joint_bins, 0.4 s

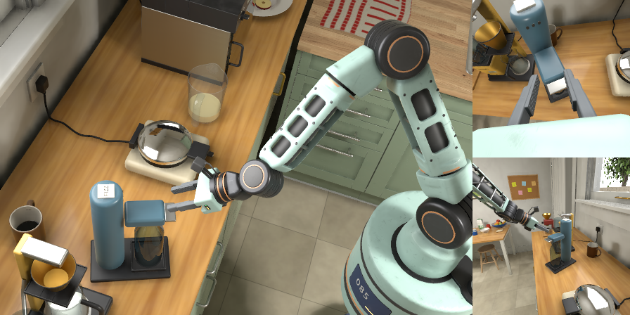R joints 75 38 58 122 47 -37 -62, 571 -324 281, 66 -47 -59, -58 -82 0, 39. Torso joints 296. Camera 947 375 1469, -38 -49 -78, -87 47 13

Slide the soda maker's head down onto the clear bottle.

149 99 146 156 128 134 146 255 128
